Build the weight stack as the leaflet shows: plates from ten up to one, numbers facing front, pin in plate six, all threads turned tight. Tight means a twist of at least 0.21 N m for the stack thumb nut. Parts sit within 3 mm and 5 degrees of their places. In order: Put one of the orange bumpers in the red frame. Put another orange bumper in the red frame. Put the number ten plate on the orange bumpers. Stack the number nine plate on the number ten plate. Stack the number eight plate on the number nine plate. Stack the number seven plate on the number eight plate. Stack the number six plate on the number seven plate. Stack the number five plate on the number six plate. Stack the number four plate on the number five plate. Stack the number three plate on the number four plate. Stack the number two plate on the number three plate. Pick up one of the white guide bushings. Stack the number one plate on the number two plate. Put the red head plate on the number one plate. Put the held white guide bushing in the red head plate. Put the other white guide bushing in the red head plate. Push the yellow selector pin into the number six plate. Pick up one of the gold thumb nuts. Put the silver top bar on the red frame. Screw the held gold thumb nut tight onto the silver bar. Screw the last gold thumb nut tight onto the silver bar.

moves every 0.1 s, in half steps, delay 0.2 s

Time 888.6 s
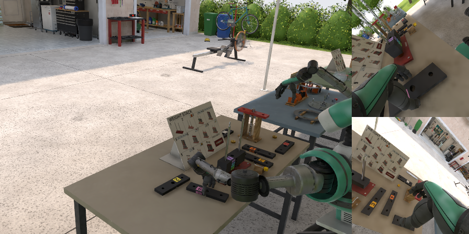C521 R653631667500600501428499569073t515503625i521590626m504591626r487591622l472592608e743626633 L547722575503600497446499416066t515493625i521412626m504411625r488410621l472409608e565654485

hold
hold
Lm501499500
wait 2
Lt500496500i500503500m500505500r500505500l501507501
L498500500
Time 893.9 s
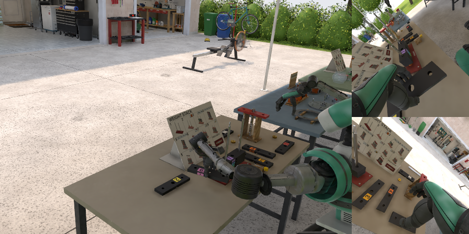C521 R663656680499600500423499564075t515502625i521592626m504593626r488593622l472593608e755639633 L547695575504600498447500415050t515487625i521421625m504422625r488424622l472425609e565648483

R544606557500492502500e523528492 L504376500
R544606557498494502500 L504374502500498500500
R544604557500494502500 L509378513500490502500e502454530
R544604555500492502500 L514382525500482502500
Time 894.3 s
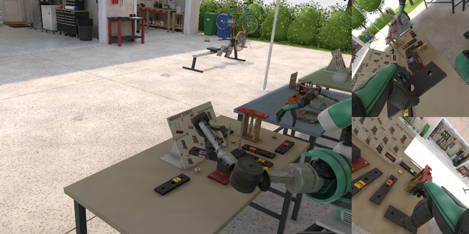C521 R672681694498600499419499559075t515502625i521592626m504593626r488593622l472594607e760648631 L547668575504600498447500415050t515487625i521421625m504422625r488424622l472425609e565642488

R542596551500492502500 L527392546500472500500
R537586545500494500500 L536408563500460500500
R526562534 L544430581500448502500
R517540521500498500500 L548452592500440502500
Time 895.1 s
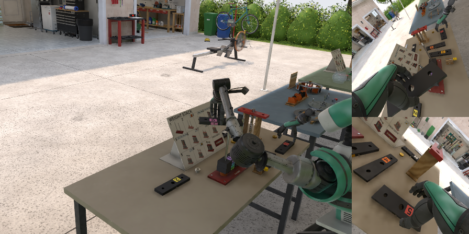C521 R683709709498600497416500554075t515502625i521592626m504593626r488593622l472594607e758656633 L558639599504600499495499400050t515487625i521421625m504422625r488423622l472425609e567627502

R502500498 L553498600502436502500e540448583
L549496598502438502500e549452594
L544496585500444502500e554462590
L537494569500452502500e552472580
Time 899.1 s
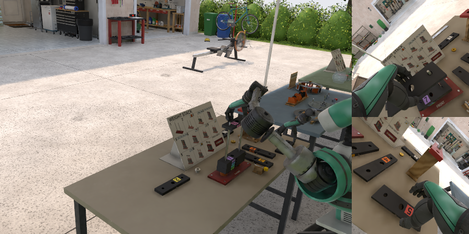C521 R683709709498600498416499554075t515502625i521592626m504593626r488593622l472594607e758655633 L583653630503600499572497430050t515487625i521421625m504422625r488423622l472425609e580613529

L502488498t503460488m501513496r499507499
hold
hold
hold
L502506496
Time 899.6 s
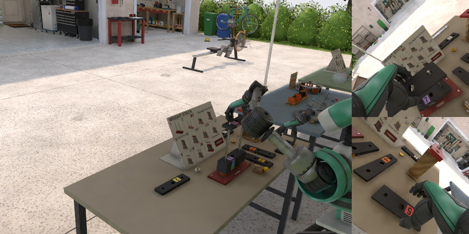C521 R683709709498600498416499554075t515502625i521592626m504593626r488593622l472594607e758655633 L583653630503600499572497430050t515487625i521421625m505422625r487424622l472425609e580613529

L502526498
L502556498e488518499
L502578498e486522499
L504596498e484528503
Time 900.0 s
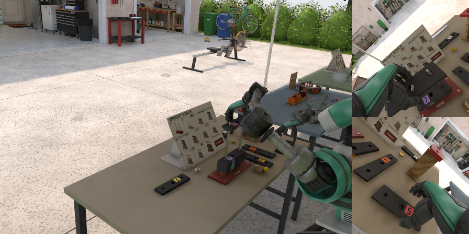C521 R683709709498600498416499554075t515502625i521592626m504593626r488593622l472594607e758655633 L583657630503600499572497430050t515487625i521421626m505422625r487424622l472425609e579615529

L502606498e484532505
L502606498e485532507
L504610498e487534511
L504590500e491530513
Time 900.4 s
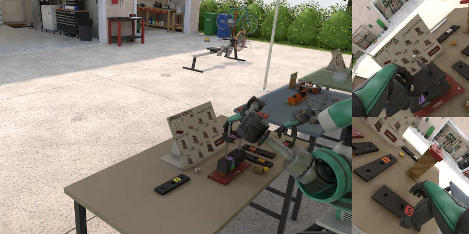C521 R683709709498600498416499554075t515502625i521592626m504593626r488593622l472594607e758656633 L583677630503600500572498430050t515486625i521421626m505422625r486423622l472425609e576621530

L504566498e495522512
L504548496e497518510
L502534498500500500500e497516508
L502516498t502461489r502508498e498510504
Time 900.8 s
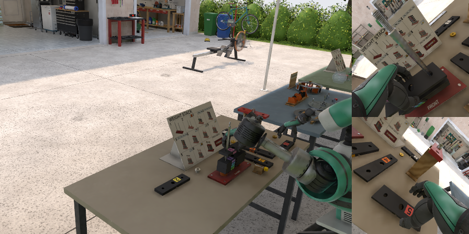C521 R683709708498600498416499554075t515502625i521592626m504593626r488593622l472594607e758655633 L583695629503600500572497430050t515486625i521421626m505422625r486423622l472425609e575626533

L502508498e500502502
L502500498e502498502
Le500500500
hold
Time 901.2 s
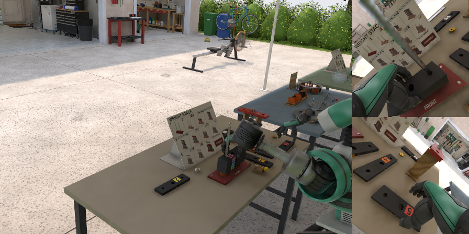C521 R683709709498600498416499554075t515502625i521592626m504593626r488593622l472594607e758655633 L583699630503600500572498430050t515486625i521421626m505422625r487423622l472425609e574628533

hold
L502504498t501470493i499517497m500510498r500505499
Lt500490499i500506500m500503500r500502500
L502502498t500501500i500499500m500499500r500499500l500499500
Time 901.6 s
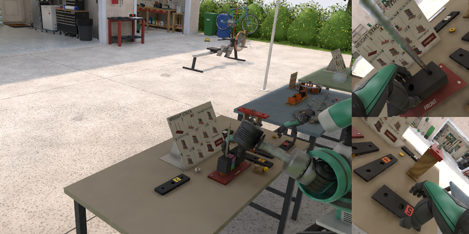C521 R683709708498600498416499554075t515502625i521592626m504593626r488593622l472594607e758655633 L583700630503600500572498430050t515486625i521421626m505422625r488423622l472425609e574628533

Lt500501500i500499500m500499500r500499500l500498500
Lt500501500i500498500m500498500r500498500l500497500
Lt500502500i500498500m500498500r500498500l500497500
Lt500506500i500495500m500495500r500494500l500493500
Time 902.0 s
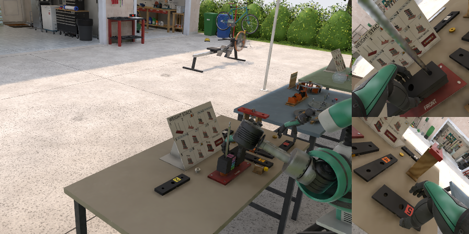C521 R683709709498600498416499554075t515502625i521592626m504593626r488593622l472594607e758655633 L583700630503600500572498430054t515489625i521419626m505420625r487422622l472424609e574628533

Lt500510500i500489500m500489500r500490500l501489500
Lm499490500r500490500l501489500
Lt500504500i500495500m499494500
R500504498t500503500i500497500m500496500r500497500l500497501 Li500501500m499500500l500496499
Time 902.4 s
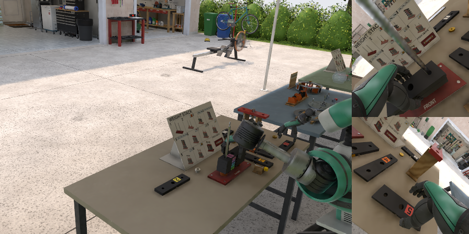C521 R683709708498600498416499554075t515502625i521592626m504593626r488593622l472594607e758655633 L584700629503600500572498430069t515496625i521411626m505412626r487414622l473414610e574628533

R498514498t501506500m500498499 Lt500499500
R498532498t500499500i501500500m500499500r499500500 Lm500501500
R496548498t500502500i500499500m500499500r500499500
R496556496t500513500i500493500m500495500r500499500
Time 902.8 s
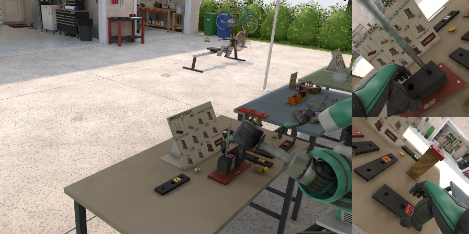C521 R683711708498600498416499554069t515505625i521589626m504590625r488590622l472592608e758656633 L584700629503600500572498430073t515497625i521409626m504410626r487410622l473409608e574628533

R496548498t500500499i500500499m500499500
R500532498502498500500t500498500i500501500
R500514500i500503500m500502500
R500502500t500497500
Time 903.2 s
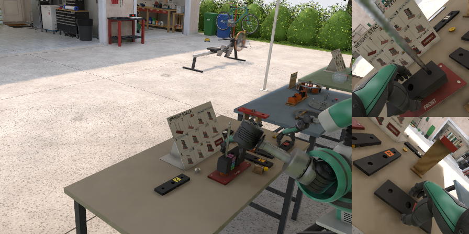C521 R682721708498600498416499554062t515510625i521587625m504588625r488590622l472591608e757659633 L583700629503600500572498430073t515497625i521409626m504410626r487410622l473408608e574628533

hold
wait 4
R500500500
Re498492502
hold
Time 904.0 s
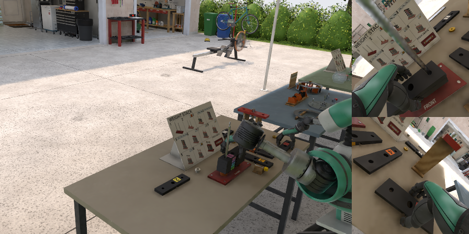C521 R682722708498600498415499553069t515505624i521589625m504589625r488590622l472591608e757660633 L583700629503600500572498430073t515497625i521409626m504410626r487410622l473408608e574628533

hold
R500500500
Rt500501500i500499500m500498500r500499500l500497501
Rt500505500i500495500m500495500r500495500l500492501
R500500500
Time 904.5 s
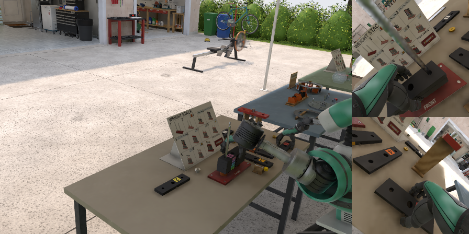C521 R682722708498600498415499553069t515505624i521589625m504589625r488590622l472591608e756659633 L583700629503600500572498430073t515497625i521409626m504410626r487410622l473408608e574628533

R500502500498502502500t500505500i500495500m500495500r500495500l500495500
Rt500504500i500495500m500495500r500495500l500496500
R500502500500500500500t500504500i500495500m500495500r500495500l500496500
Rt500504500i500495500m500495500r500495500l500496500
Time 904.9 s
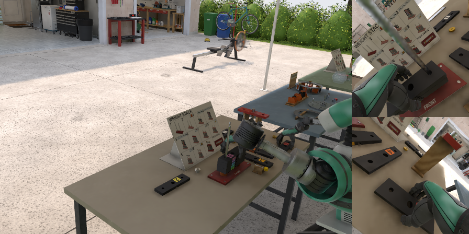C521 R682723708497600498416499554059t515510624i521583625m504584625r488584622l472583609e756659633 L583700629503600500572498430073t515497625i521409626m504410626r487410622l473408608e574628533

Rt500499500i501500500m500495500r500495500l500496500
Ri500501500m500495500r500495500l500496500
Rt501511499i500494499m500498499l500498500
Rt502527495i499486498m500494498r500497499
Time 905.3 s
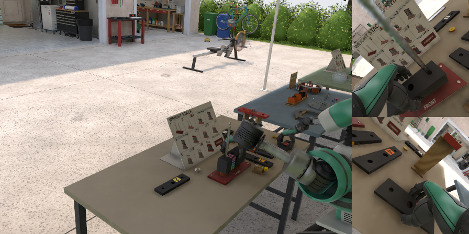C521 R682723708497600498416499554055t515510624i521581625m504579626r488578622l472577609e756659633 L583700629503600500572498430073t515497625i521409626m504410626r487410622l473408608e574628533

Rt503539490i499479496m500490497r500494499
Rt503538490
Rt502539489i500478496m500487497l500498500
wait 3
R500496500
R500494500
R500488500
R500482500
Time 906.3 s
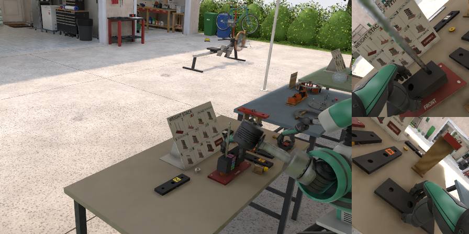C521 R682723708497600498415499553050t515514624i521579625m504578625r488577622l472575609e756659633 L583700629503600500572498430073t515497625i521409626m504410625r487410622l473408608e574628533

R500478500
R498474500
R498472498
R498474498
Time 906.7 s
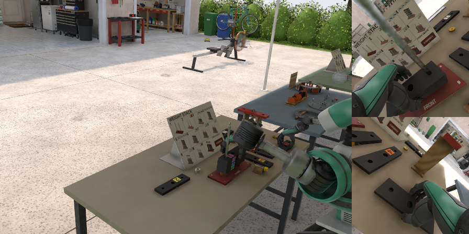C521 R682722708498600497415500553050t516514624i521579625m504578625r488577622l472575609e756659633 L583700630503600499572497430073t515497625i521409626m504410625r487410622l473408608e574628533

R500474498
hold
R500484498
hold
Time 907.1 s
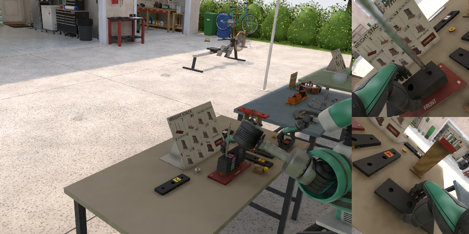C521 R682718708497600498416499553050t516514624i521579625m504578625r488577622l472575609e757658633 L583700630503600499572497430073t515497625i521409626m504410626r487410622l473408608e574628533

hold
hold
Rt501539489r501493499
R500490496
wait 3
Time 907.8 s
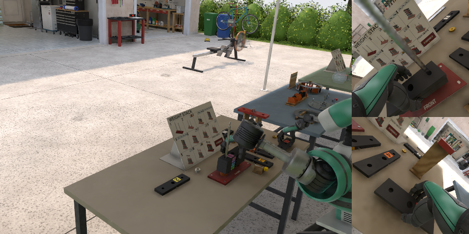C521 R682718708497600498416499553050t515514624i521579625m504578625r488577622l472575609e757658633 L583700630503600499572497430073t515497625i521409626m504410626r487410622l473408608e574628533

R500476498 L500482498t500502500i500498500m500498500r500498500l500498499
R500462498 L500462498
R500438498 L500430498t500501500e507472488
R500420496 L500406496e509464485
R500396496 L500386496l499497499e511460483
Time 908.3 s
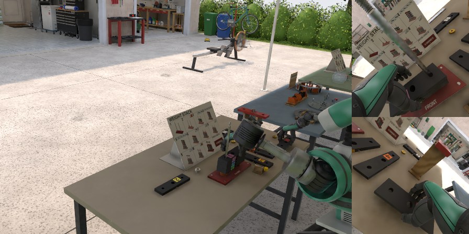C521 R682713708497600498416499553050t515513624i521579625m504578625r488577622l472575609e757656633 L583693630503600499572497430076t515499625i521408626m504408626r487408622l473409608e575626532

R500382496 L500378496500502500500e513462485
R500374496 L502378502500506500500e517464491
R500374498 L505382508500512500500e518470499
R500370500t500539489m501488498 L511384521500524500500e519476509
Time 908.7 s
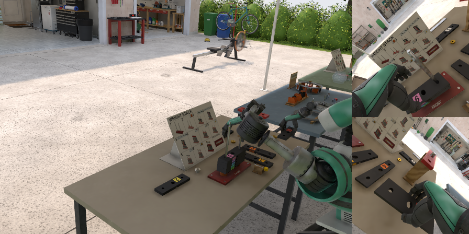C521 R682695708497600498416499554050t515513624i521579625m504578625r488577622l472575609e758652632 L583673630503600500571498430076t515499625i521408626m504408625r487408622l473407608e576619530

R500372498 L516392533500538500500e519488519
R500372496 L519418547502554500500e518500533
R498372496 L524446556502566500500e515516545
R498374498 L526468552502572500500e513524547
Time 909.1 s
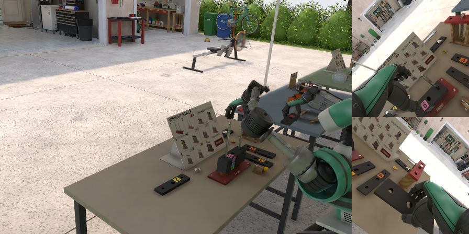C521 R683671708497600498416499553050t514513624i521579625m504578626r488577622l472575609e755646633 L586650636503600499555497417076t515499625i521408626m504408625r487408622l472406608e580615531

R498378498 L531478542502572500500e513528545
R500392496 L534484526502572500500e511530541
R500406494 L539484513502574500500e513526539
R502430494 L542482501502574500500e516522531
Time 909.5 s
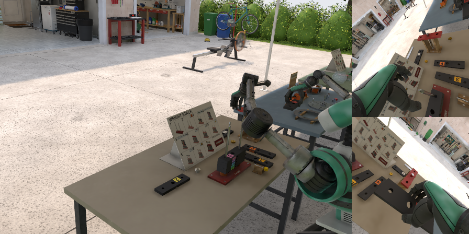C521 R683648708497600498415499553050t514513624i521579625m504578626r488577622l472575609e748637635 L591644646503600498509498400076t515499625i521408626m504408625r487408622l472406608e584618541

R500450496 L547484491502572498500e520514535
R500472498 L549482483500572498500
L552484478500572500500
L550484471500568500500
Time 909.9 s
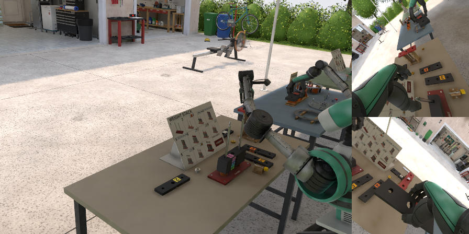C521 R683636708497600498415499553050t514513624i521579625m504578626r488577622l472575609e741630635 L600641647503600498459499409076t515499625i521408626m504408625r487408622l472406608e587623548

L546484467500562500500
Rt503539489r500493498 L536486470500548498500
L526490478500534498500
hold
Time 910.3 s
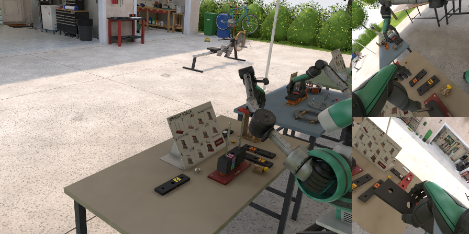C521 R683636708498600498415499553050t514514624i521579625m504578626r488577622l472575609e740630635 L611638641502600497421499439076t515499625i521408626m504408625r487408622l472406608e594624555

L502498494500506500500
hold
hold
hold
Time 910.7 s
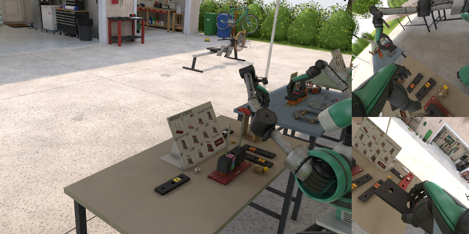C521 R683636708498600498415499553050t515513624i521579625m504578626r488577622l472575609e740630635 L612638640502600497416500445076t515499625i521408626m504408625r487408622l472406608e595624556

hold
R500490494 L500498494
L498500494
R502488494
L500498496
hold
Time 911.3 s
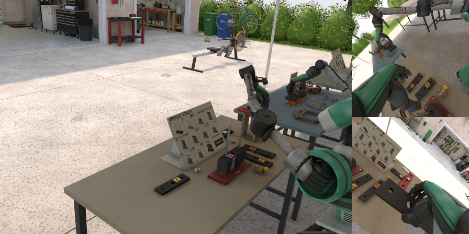C521 R683636708498600498415499553050t515513624i521579625m504578626r488577622l472575609e741630635 L612638640502600497416500445076t515499625i521408626m504408625r487408622l472406608e595625556

hold
B500501500
B499503499
R498490494 B497506497
B495509496
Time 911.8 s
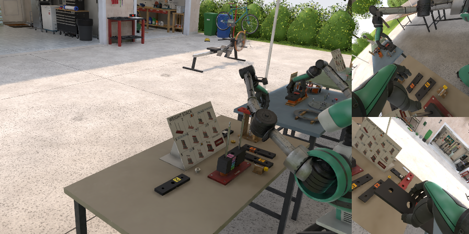C521 R683636708498600498415499553050t515513624i521579625m504578626r488577622l472575609e741630635 L612638640502600497416500445076t515499625i521408626m504408625r487408622l472406608e595625556

B494513494
R501488492 B492516493
B491519491
B489522490
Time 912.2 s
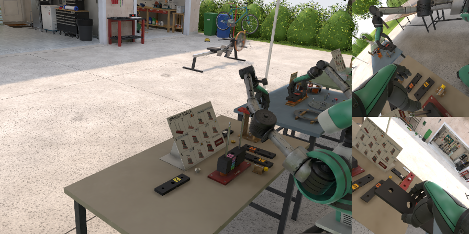C521 R683636704497600498416499555050t515513624i521579625m504578626r488577622l472575609e740630631 L611638637502600497416500446076t515499625i521408626m504408625r487408622l472406608e593625554

B488526488
B486529487
B485531486
B484534485
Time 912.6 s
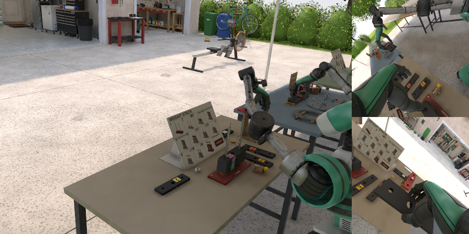C521 R684636695497600498418499557050t515513624i521579625m504578626r488577622l472575609e739630621 L610638630502600496414500449076t515499625i521408626m504408625r487408622l472406608e589625548

B483537484
B482540482
B480542481
B479545480
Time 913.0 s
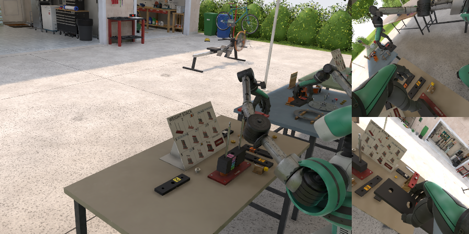C521 R683636680497600498421499561050t515513624i521579625m504578626r488577622l472575609e734630601 L606638619502600496412500453076t515499625i521408626m504408625r487408622l472406608e581625537

B478547479
B477550477
B476552476
B475554476
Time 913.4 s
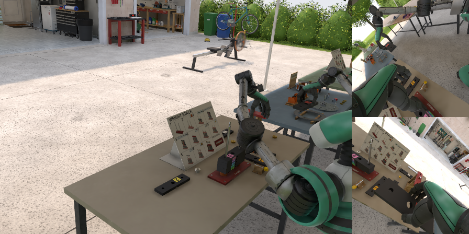C521 R682636664497600498424499565050t515513624i521579625m504578626r488577622l472575609e730630586 L603638607501600496409500458076t515499625i521408626m504408625r487408622l472406608e574625528

B475555476
B474556475
B473558474
B473560473
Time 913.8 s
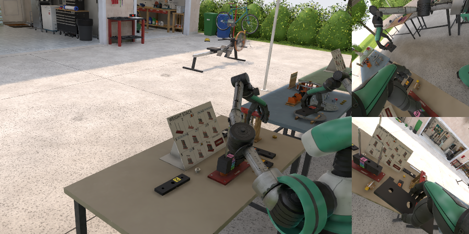C521 R679636640497600498429499571050t515513624i521579625m504578626r488577622l472575609e720630556 L595638590501600496406500465076t515499625i521408626m504408625r487408622l472406608e560625512

B472561472
B472562472
B471563472
Rm500487496r500494499 B471563472
